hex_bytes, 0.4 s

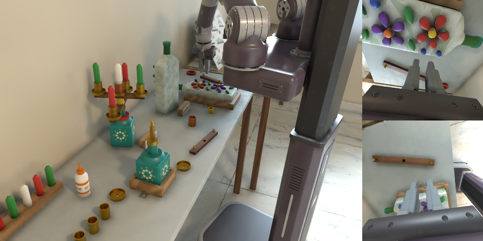R 257 479 1529, -1 100 0, 89 1 -46, 19. L 121 534 1450, 9 97 23, -93 0 37, 17. Base. Camera 659, 1 49 87, 100 -2 0

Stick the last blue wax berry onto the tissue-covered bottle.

800800800800800800CDB9887F73867C6936710D1A800800800
